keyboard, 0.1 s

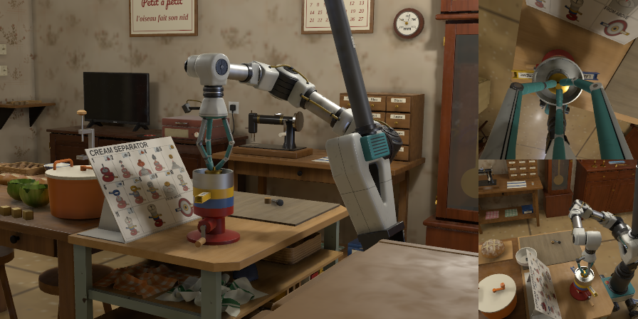R -74 307 1953, 0 100 0, 67 0 74, 9, tips 0 -10 199, 10 3 199, -8 8 199. Base. Camera 526, 0 14 99, 100 -1 0

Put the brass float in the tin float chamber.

> f3 x9
